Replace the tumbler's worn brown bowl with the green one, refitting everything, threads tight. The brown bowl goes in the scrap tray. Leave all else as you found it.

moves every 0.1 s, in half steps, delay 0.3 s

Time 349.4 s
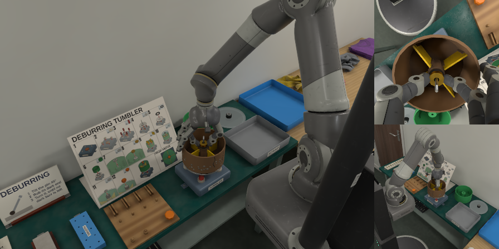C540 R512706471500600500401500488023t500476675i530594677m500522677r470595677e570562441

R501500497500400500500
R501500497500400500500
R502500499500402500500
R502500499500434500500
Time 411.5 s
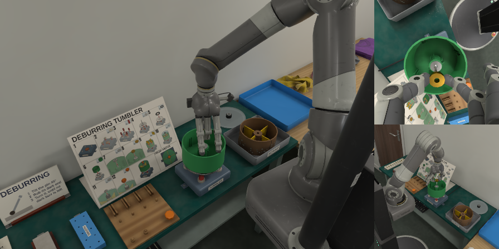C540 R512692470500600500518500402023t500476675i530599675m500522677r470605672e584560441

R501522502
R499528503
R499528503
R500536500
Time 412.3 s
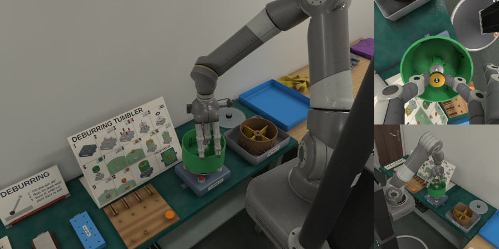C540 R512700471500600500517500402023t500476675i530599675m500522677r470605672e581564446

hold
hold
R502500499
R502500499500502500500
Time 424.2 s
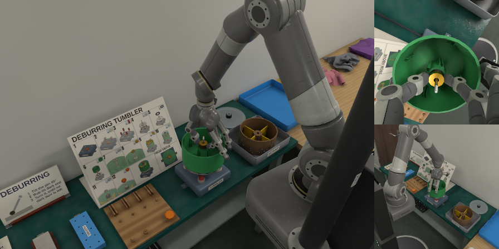C540 R512706470500600500589500455027t500473676i530594676m500524678r470608670e544559418

R501500502500392500500i500522488m500505500r500509493
R500500500500392500500i500517489m500501500r500511491
R500498500500394500500i500513490r500509493e529500525
R500498500500392500500i500509493
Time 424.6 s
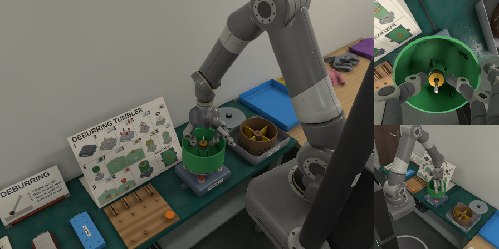C540 R512706471500600500598500522039t500468676i530604671m500530678r470613666e547558422

R501500502498392501500r500503497
R500500500498394501500i500504497r500501499
R500500500500394500500r500501499
R500500500500394500500
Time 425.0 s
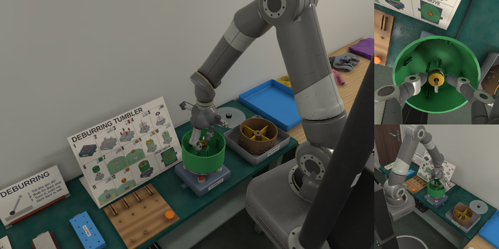C540 R512706471500600500549500587040t500468676i530623659m500531678r470624658e553558427

R500500500500394500500
R500500500500394500500
R501500497500394500500
R499500498500394500500
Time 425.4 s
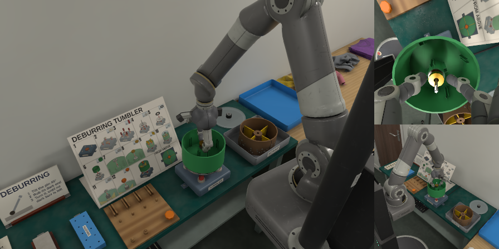C540 R512706471500600500468500595040t500468676i530624657m500531678r470624657e558559431

R500500500500392500500e528510528
R501500502499392498500
R503500501499394498500
R499500498498394501500
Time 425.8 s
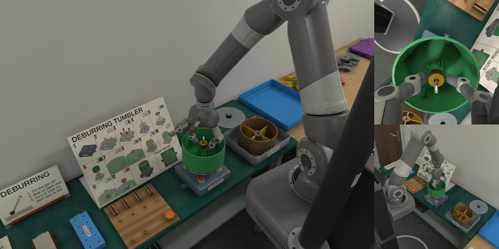C540 R512706470500600500408500540040t500468676i530624657m500531678r470625657e563559435

R499500498498394501500
R502500499500394500500
R501500502500392500500
R502502499500392500500
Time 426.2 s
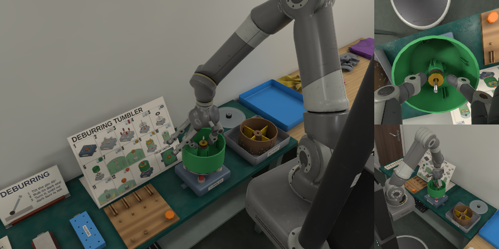C540 R512706470500600500409500458040t500468676i530624657m500531678r470625657e569562441

R500500500500394500500
R500500500500396500500
R500500500500402500500
R502500499500438500500e520512518
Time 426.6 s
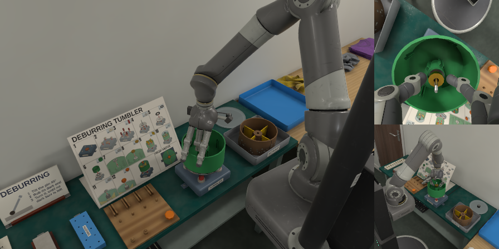C540 R512706470500600500471500404040t500468676i530624657m500531678r470625657e575564446

R500500500500480500500
R500500500500498500500
hold
Rt500503500m500496500
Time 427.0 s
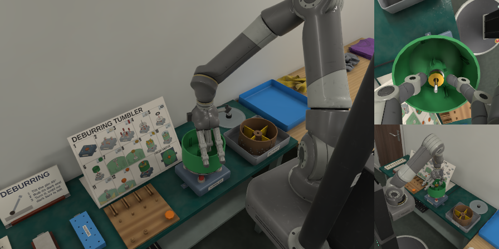C540 R512706470500600500528500404040t500468676i530624657m500531678r470625657e580567451

Rt500505500m500495500
Rm500495500
Rt500505500m500495500
Rt500505500m500495500
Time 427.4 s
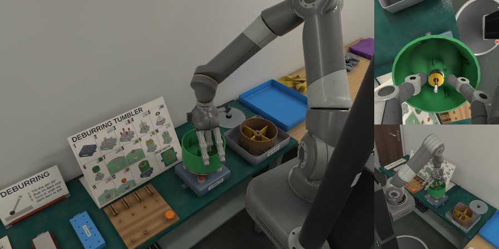C540 R512706470500600500528500404037t500469676i530624657m500529678r470625657e580567451

Rt500501499m500497499
Rt500508497i500498502m500488495r500496503
Rt500515494i500494505m500477490r500493506
R500500500500504500500t500520492i500491508m500471487r500493506
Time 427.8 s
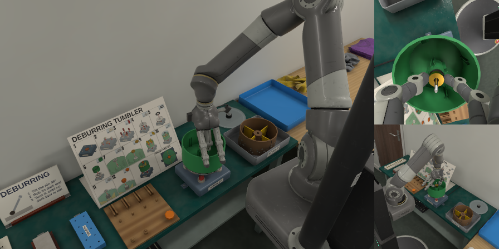C540 R512706470500600500528500404027t500473676i530624657m500523678r470625657e580567451

R500498500500538500500t500521492i500492507m500469486r500492506
R500498500500580500500t500522492i500492506r500492506
R500498500500598500500i500493505m500468485r500492506
R500498500500600500500i500495503r500492505
R499498498500600500500t500521492i500499501m500469486r500492505
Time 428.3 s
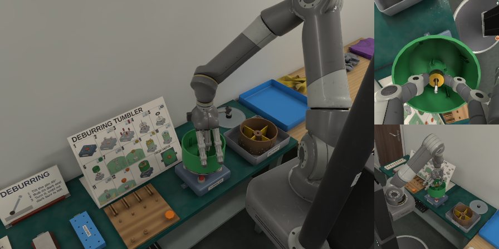C540 R512706470500600500516500401023t500475675i530617664m500521677r470617664e579567450

R499498498500600500500r500492505
R500498500500598500500t500520492m500470487r500492504
R500498500500600500500
R499498498500600500500
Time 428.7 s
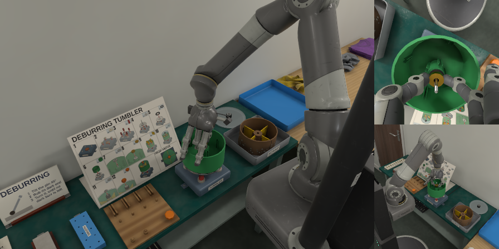C540 R512706470500600500442500418023t500475675i530605672m500521677r470607670e573564445

R499498498502600499500t500519493m500471488r500495502
R500498500502598499500
R500498500500598500500
R500500500500600500500t500518493i500501499m500473488
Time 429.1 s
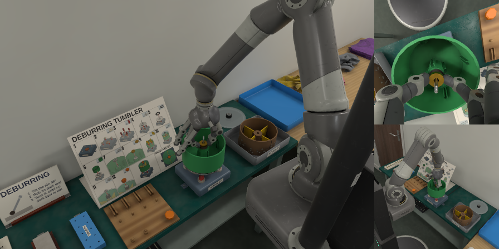C540 R512706470500600500402500482023t500475675i530607671m500521677r470599674e568561440

R500500500500600500500m500474489
R500498500500600500500t500517494e484498484
R500498500500598500500
R500498500500598500500
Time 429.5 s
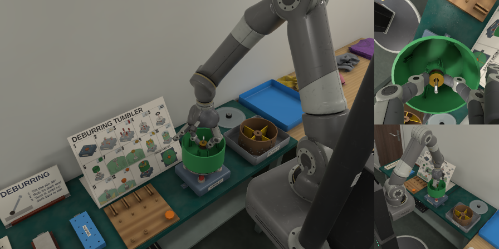C540 R512706471500600500417500556023t500475675i530606671m500521677r470595676e562559435

R500500500500600500500
R500500500500600500500
R500498500500600500500m500475490
R500498500500600500500
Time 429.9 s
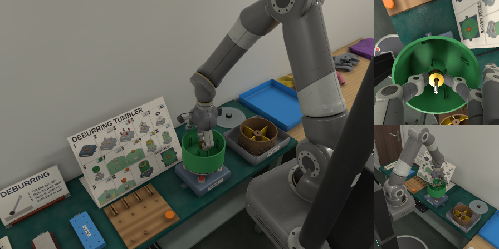C540 R512706471500600500481500598023t500475675i530603673m500521677r470595676e558559431

R500500500500600500500
R500500500500598500500
R500498500500598500500
R499498498500600500500t500516494m500476490
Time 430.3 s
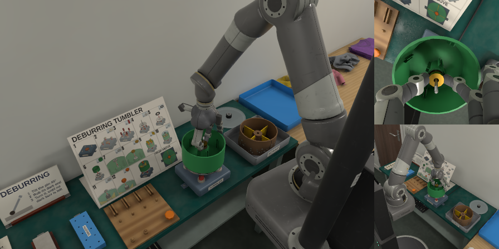C540 R512706471500600500556500583023t500475675i530603673m500522677r470595676e553558427

R499500498500600500500
R500500500500600500500e482502485
R500500500500594500500
R500498500500560500500
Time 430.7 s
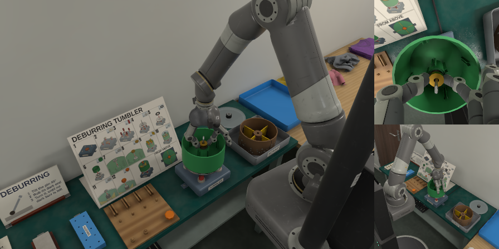C540 R512706471500600500598500520023t500475675i530603673m500522677r470595676e548558422

R500498500500520500500
hold
hold
R500498500500500500500
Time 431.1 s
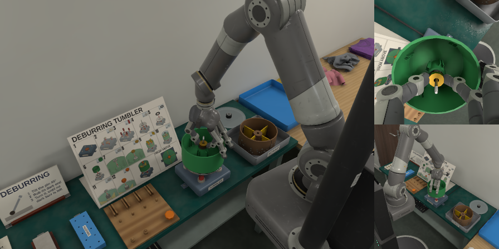C540 R512706471500600500590500457023t500475675i530603674m500522677r470595676e544559419

Rt500513496i500504497m500480493
R500498500500498500500t500505499i500502499m500492498
R499498498500496500500t500499500i500501500m500501500
R499498498501492502500t500498500m500502500
R500498500501484502500t500497500m500503500
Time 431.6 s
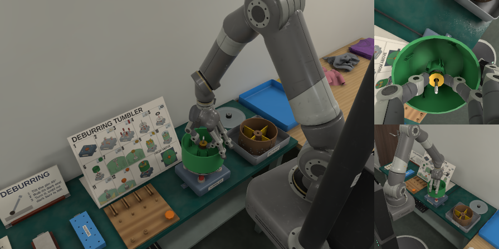C540 R512706471500600500590500456024t500475675i530603674m500522677r470595676e544559419

R502498499500450500500t500496500i500499500m500503500
R500500500500412500500t500495500i500510494m500505500r500514493
R501500502500396500500i500514490r500517491
R501500502500394500500i500517487m500503500r500517490
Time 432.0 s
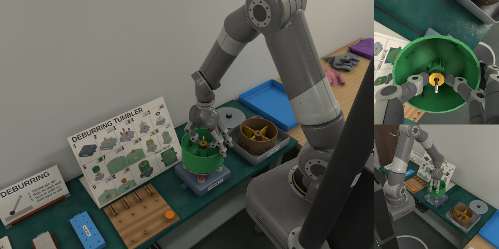C540 R512706470500600500593500463029t500472676i530603673m500525678r470595676e545558419

R500500500500392500500i500512490m500502500r500516489
R500500500500392500500i500509493r500513490
R500498500500394500500i500506496r500509492
R500498500500394500500r500505496e529502525
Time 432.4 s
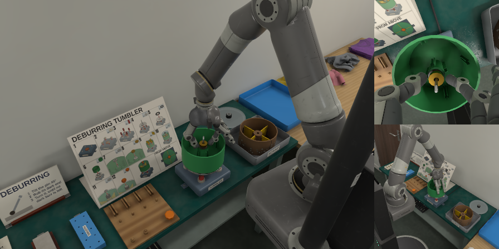C540 R512706471500600500593500536038t500468676i530615665m500529678r470610668e549558423

R500500500498394501500
R501500502498394501500i500501499
R498500501500394500500
R499500498500394500500
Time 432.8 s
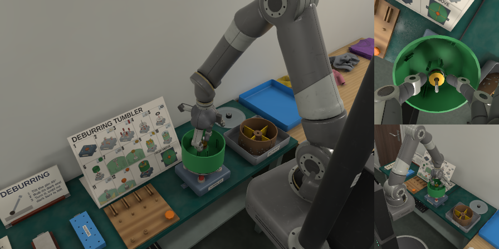C540 R512706470500600501535499594040t500468676i530624658m500530678r470623658e555558428

R499500498500394500500
R502500499500394500500
R502500499500394500500
R500500500500394500500
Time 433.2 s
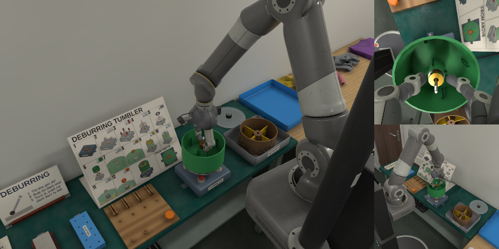C540 R512706471500600500455500589040t500468676i530623658m500531678r470624657e560559433

R500500500500392500500
R500500500499392498500
R500500500499394498500
R500500500500394500500e531514528
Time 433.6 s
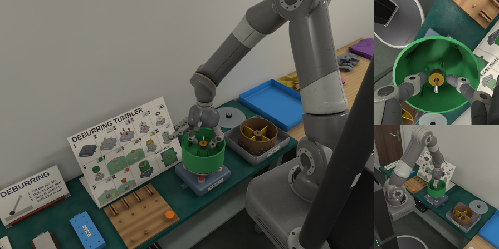C540 R512706470500600500404500526040t500468676i530623658m500531678r470624657e565560437

R502502499500394500500
R503500501498394501500
R500500500498394501500
R500500500500394500500
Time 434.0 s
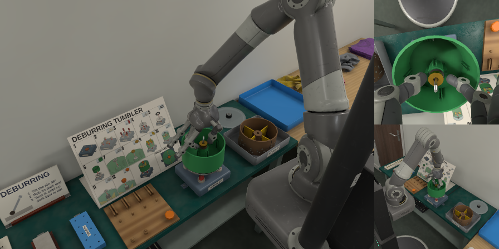C540 R512706470500600500416500445040t500468676i530623658m500531678r470624657e571562443

R502500499500396500500
R500500500500400500500
R500500500500434500500
R500500500500476500500
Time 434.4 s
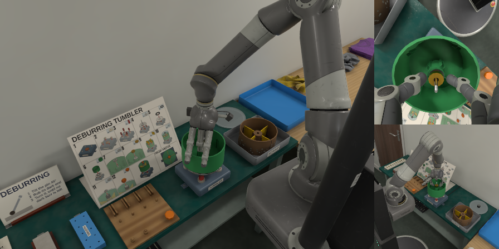C540 R512706470500600500484500401040t500468676i530623658m500531678r470624657e577566448

hold
hold
Rt500502500m500497500
Rt500505500m500495500
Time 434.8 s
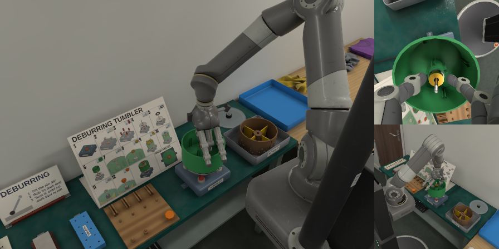C540 R512706470500600500534500406040t500468676i530623658m500531678r470624657e580568451

Rm500495500
Rt500505500m500495500
Rt500504500m500495500
Rt500501500m500498500
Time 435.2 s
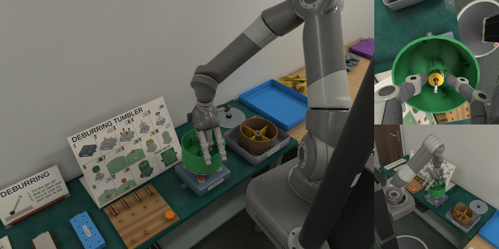C540 R512706470500600500533500406034t500470676i530623658m500527678r470624657e580568451

Rt500507498i500499500m500488496r500498501
Rt500516494i500496503m500476490r500495504
R500500500500502500500t500521492i500493506m500470486r500493506
R500500500500534500500t500519493i500493505m500473488r500492506
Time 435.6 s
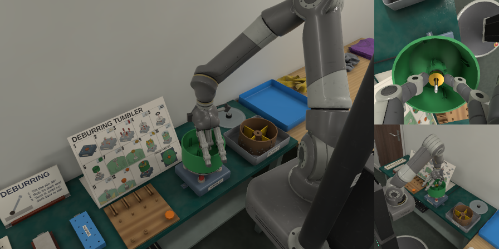C540 R512706470500600500533500406027t500473676i530623659m500523678r470624657e580568451

R500498500500576500500t500520493i500495504m500472488r500492506
R499498498500596500500t500519493i500495503m500473488r500492506
R499500498500600500500i500494504r500492505
R499498498500600500500t500518494m500474489r500492505
